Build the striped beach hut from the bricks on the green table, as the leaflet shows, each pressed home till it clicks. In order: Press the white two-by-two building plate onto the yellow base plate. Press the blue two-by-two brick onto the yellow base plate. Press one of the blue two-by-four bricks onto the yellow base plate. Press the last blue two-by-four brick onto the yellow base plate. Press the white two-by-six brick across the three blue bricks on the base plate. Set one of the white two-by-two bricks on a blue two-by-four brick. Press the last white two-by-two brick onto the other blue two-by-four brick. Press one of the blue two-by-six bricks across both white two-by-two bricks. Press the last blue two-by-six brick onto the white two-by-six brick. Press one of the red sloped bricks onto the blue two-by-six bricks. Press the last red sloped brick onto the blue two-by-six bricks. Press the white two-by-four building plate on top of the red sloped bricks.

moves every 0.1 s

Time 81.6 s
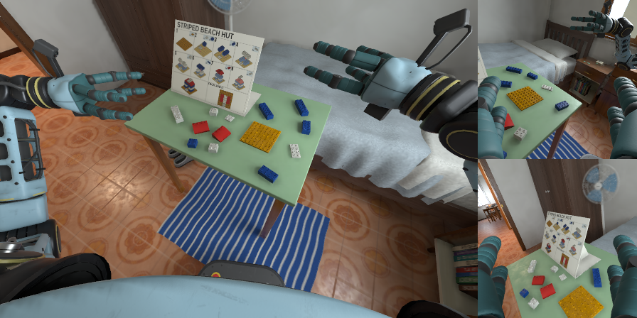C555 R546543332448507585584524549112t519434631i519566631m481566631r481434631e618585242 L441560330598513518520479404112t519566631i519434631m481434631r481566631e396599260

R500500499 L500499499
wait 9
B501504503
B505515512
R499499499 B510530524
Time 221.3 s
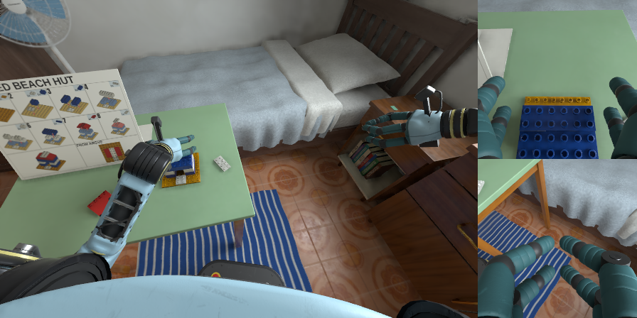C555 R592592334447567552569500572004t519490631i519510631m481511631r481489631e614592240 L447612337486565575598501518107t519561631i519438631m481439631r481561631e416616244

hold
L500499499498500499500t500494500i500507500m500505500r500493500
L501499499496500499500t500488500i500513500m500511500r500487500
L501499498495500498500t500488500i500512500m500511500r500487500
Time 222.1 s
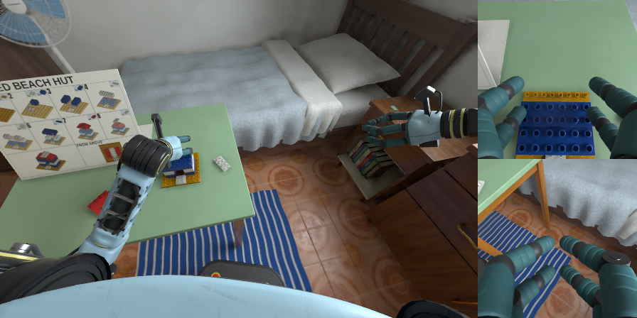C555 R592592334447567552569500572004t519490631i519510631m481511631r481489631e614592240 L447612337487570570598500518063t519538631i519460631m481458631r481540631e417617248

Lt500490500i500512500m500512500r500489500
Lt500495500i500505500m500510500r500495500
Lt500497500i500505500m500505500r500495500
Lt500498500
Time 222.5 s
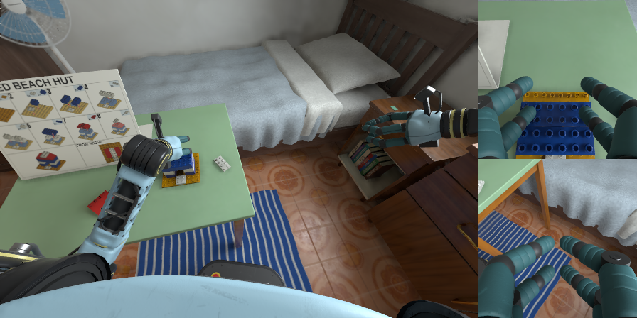C555 R592592334447567552569500572004t519490631i519510631m481511631r481489631e614592240 L447612337487570570598500518047t519531631i519468631m481468631r481532631e417617248

L499501500t500492498i500511498m500509498r500489498
L500504500t500497499i500505499m500506499r500495499
L499509500t500501500i500499500m500501500r500501500
L499515501i500496501
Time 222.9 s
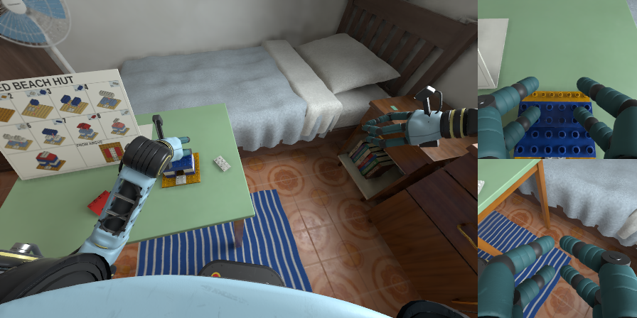C555 R592592334447567552569500572004t519490631i519510631m481511631r481489631e614592240 L447614337487570570598500518040t519528630i519472630m481472631r481527630e417617247

L498518502
L499516503
L499516504m500498501
L499515502m500498501r500502501
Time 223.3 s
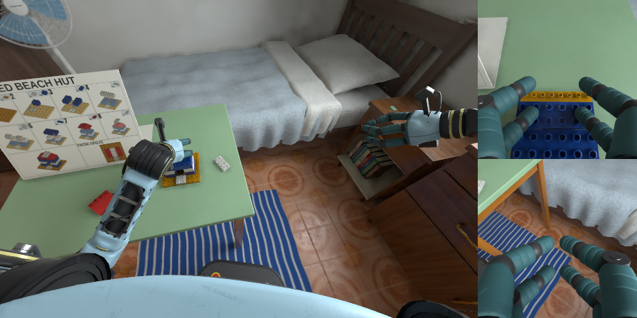C555 R592592335447567552569500572004t519490631i519510631m481511631r481489631e613592241 L447616339487569571598500518043t519530631i519470631m481471630r481528630e416617246

L499514500m500498501
Lr500503502
L499512502m500497502r500504502
L499502500
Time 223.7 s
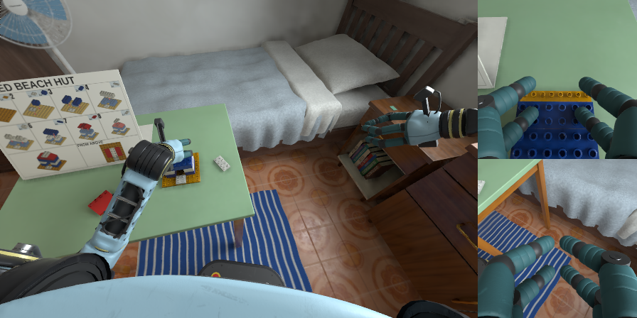C555 R591592335447567552569500572004t519490631i519510631m481511631r481489631e613592241 L447616338487569571598500518043t519530631i519470631m481471630r481528630e416617246

L499493498r500505502e499500508
L499488498r500505502e499499509
L499486498m500497501
Lm500500499r500499500
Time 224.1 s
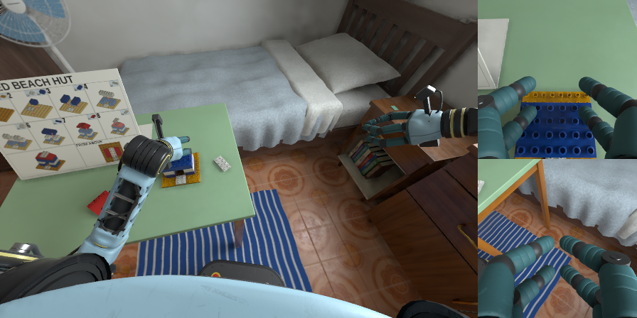C555 R592591334447567551569500572004t519490631i519510631m481511631r481489631e614592240 L447612337487570570598500518043t519530631i519470631m481468632r481532632e417617247

Lm500501499r500498499
hold
hold
L495497501
L490493502
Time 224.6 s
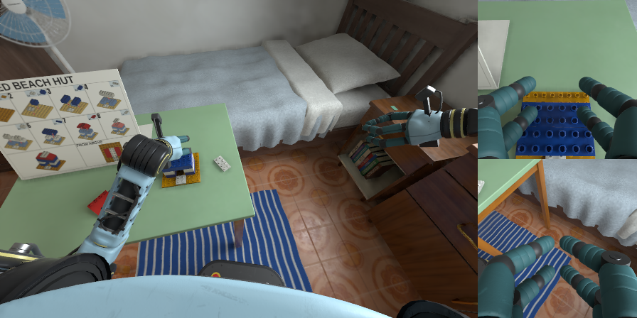C555 R592592334447567552569500572004t519490631i519510631m481511631r481489631e614592240 L447612337487570570598500518043t519530631i519470631m481470631r481530631e417616248

L480486504
L471481506
L462474507
L456470506e486491512
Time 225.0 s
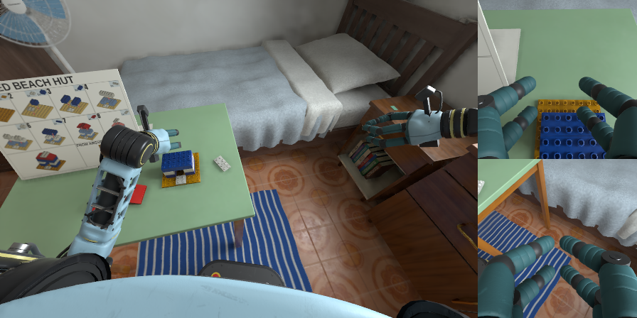C555 R592592334447567552569500572004t519490631i519510631m481511631r481489631e614592240 L438606339487570570598500518043t519530631i519470631m481470631r481530631e415615250

L453466504e484490513
L452466502e484489513
L452465502e485488515
L452466502
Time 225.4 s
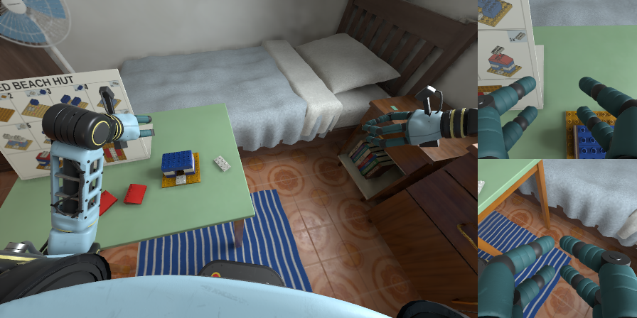C555 R592592334447567552569500572004t519490631i519510631m481511631r481489631e614592240 L422594340488570570598499518043t519530631i519470631m481470631r481530631e409612254

L451466503
L452466503
L455469504e480481515
L461473503e473477508
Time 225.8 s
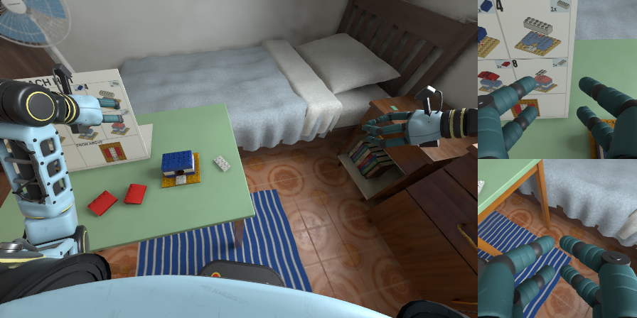C555 R592592334447567552569500572004t519490631i519510631m481511631r481489631e614592239 L406583341488571570598499518043t519530631i519470631m481470631r481530631e404606260

L470479502e474478501
L480485501e480483498
L490492500e489490498
hold
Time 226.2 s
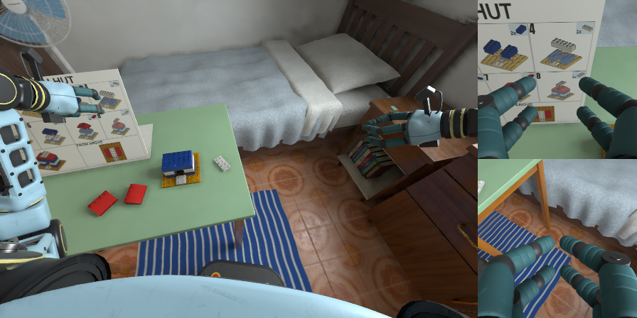C555 R592592334447567552569500572004t519490631i519510631m481511631r481489631e614592239 L398577342488570570598499518043t519530631i519470631m481470631r481530631e397600260

hold
hold
B500500501
B497503510
B491507526
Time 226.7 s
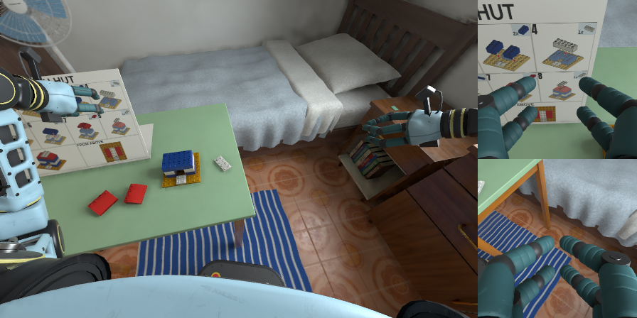C555 R592592334447567552569500572004t519490631i519510631m481511631r481489631e614592240 L398577342487570570598500518043t519530631i519470631m481470631r481530631e396600259

B484512544
L496500497 B478516557
B475519566
B475519568
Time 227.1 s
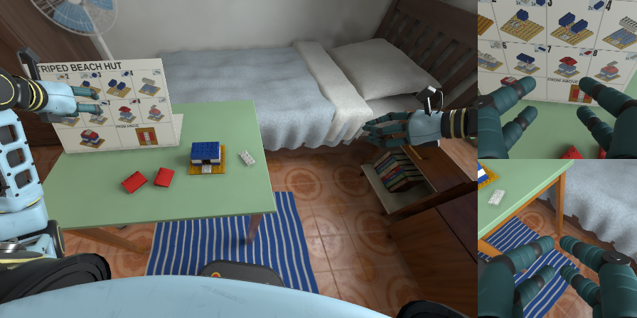C555 R592591334447567552569500572004t519490631i519510631m481511631r481489631e614592239 L398577342487570570598500518043t519530631i519470631m481470631r481530631e396600260

B477517564
B480514553
B486511537
B493506519
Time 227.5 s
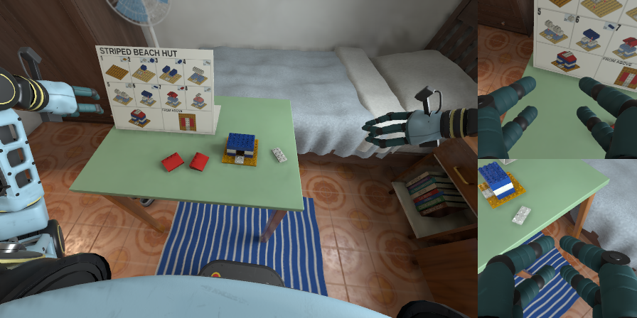C555 R592591335447567552569499572004t519490631i519510631m481511631r481489631e615592240 L398577343488570570598499518043t519530631i519470631m481470631r481530631e397600261

hold
hold
hold
hold
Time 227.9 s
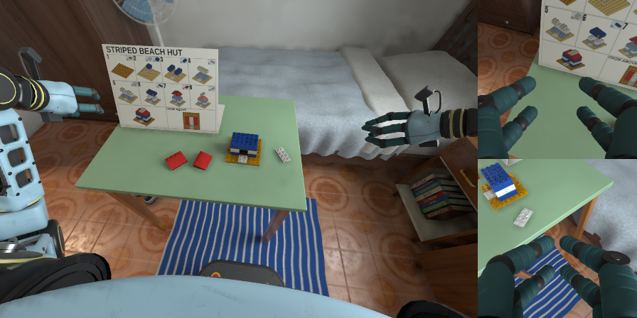C555 R592592334447567551569500572004t519490631i519510631m481511631r481489631e614592239 L398577342487570570598500518043t519530631i519470631m481470631r481530631e396600260

hold
hold
hold
L504503499500499500500t500504500i500496500m500497500r500503500
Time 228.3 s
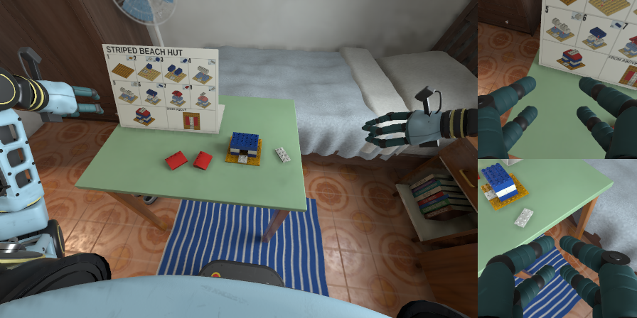C555 R592592334447567552569500572004t519490631i519510631m481511631r481489631e614592239 L398577342487570570598500518043t519530631i519470631m481470631r481530631e396600260

L508507498501497500500t500516500i500484500m500485500r500515500
L517516498501494500500t500520500i500480500m500481500r500519500
L525524498502491500500m500484500
L534533498502489501500
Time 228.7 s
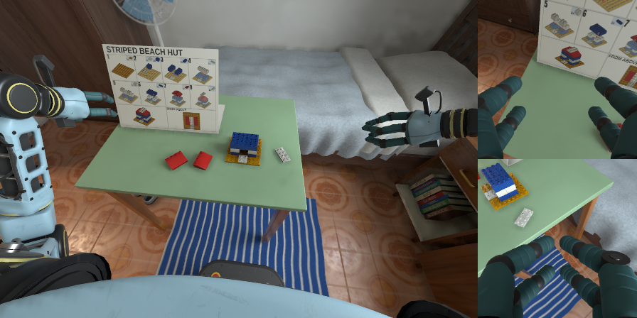C555 R592592334447567552569500572004t519490631i519510631m481511631r481489631e614592240 L402581342483570570597500524078t519548631i519453631m481454631r481546632e399603258

L539538497502487501500
L542540497502486501500
L543541497502486500500r500501500e516512495
L543541497502486500500e517512499
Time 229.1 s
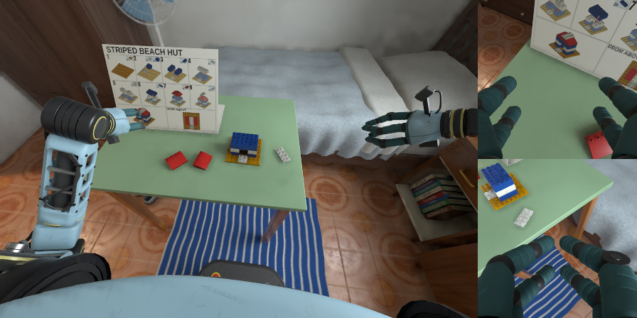C555 R592592334447567552569500572004t519490631i519510631m481511631r481489631e614592240 L416595342470568568592500540084t519550631i519450631m481450631r481549631e404608255

L543541497502486500500e520512502
L543541497502486501500
L542540498502487501500e536517503
L539538498502488501500e546520498
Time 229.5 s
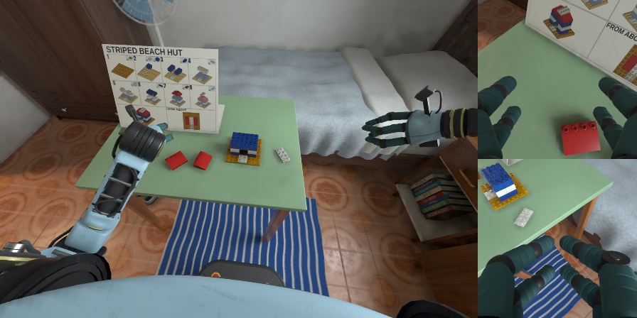C555 R592592334447567552569500572004t519490631i519510631m481511631r481489631e614592240 L430609341458566563583500555084t519550631i519450631m481450631r481550631e412613255

L535533498501489501500e551520493
L526525497501492501500e543515492
L517516498501494500500e531509494
L508508499e516505496
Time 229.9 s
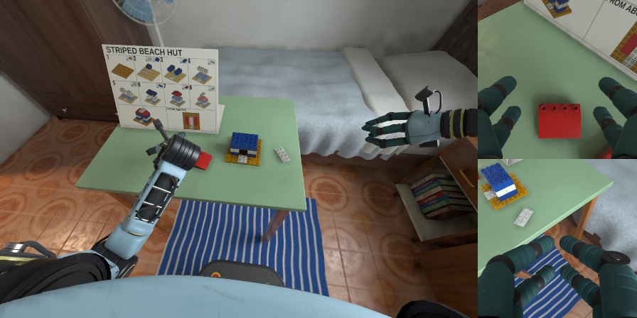C555 R592592334447567552569500572004t519490631i519510631m481511631r481489631e614592239 L440619341451564559577500564084t519550631i519450631m481450631r481550631e427619253

L503503499
L500501499500500500500
hold
hold
L498504500
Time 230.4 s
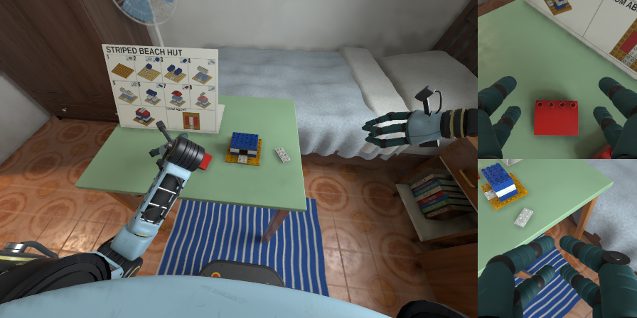C555 R592592334447567552569500572004t519490631i519510631m481511631r481489631e614592240 L441620341450564558576500565084t519550631i519450631m481450631r481550631e429619253

L498508501e505502493
L497515502499501500500e509503488
L497519502e508503487
L497521501e502502489
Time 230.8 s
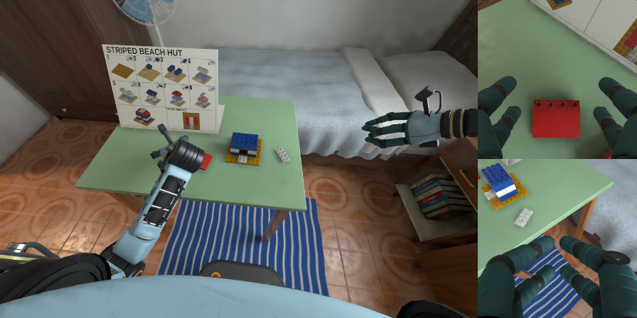C555 R592592334447567552569500572004t519490631i519510631m481511631r481489631e614592239 L440624341450565558576501565084t519550631i519450631m481450631r481550631e431620250

L498519500
L498514500
L499509500
hold
